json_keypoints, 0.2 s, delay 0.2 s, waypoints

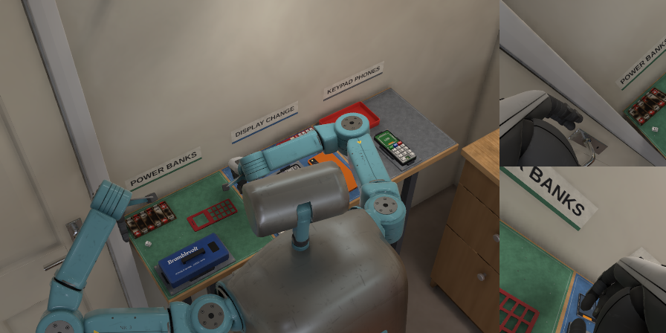R 535 -106 65, 3 0 -100, 98 -22 3, 6, tips 18 32 106, 18 62 108, 6 43 74. L 413 299 324, 0 0 -100, -100 0 0, 96, tips 15 12 123, 21 -106 124, 4 -106 125. Base. Camera -582 491 1551, 58 -33 -74, -53 -84 -4
{"right": {"points": [530.9, -106.7, 184.6, 522.1, -103.4, 64.3, 547.1, -109.1, 65.0], "thumb": [17.9, 31.9, 106.1], "index": [17.8, 62.2, 107.9], "middle": [6.3, 43.0, 74.3]}, "left": {"points": [413.0, 299.1, 443.6, 355.0, 299.2, 323.6, 471.0, 299.2, 323.6], "thumb": [15.2, 12.0, 123.1], "index": [21.2, -105.7, 124.2], "middle": [4.1, -106.2, 125.3]}, "base": [0.0, 0.0, 0.000]}

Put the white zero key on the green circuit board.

{"right": {"points": [534.9, -51.2, 182.3, 525.9, -49.3, 62.0, 550.7, -51.0, 62.7], "thumb": [17.9, 33.1, 106.2], "index": [18.1, 61.6, 107.7], "middle": [6.2, 43.2, 73.7]}, "left": {"points": [413.0, 299.4, 443.4, 355.1, 299.4, 323.4, 471.1, 299.4, 323.5]}, "base": [0.0, -0.6, 0.000]}
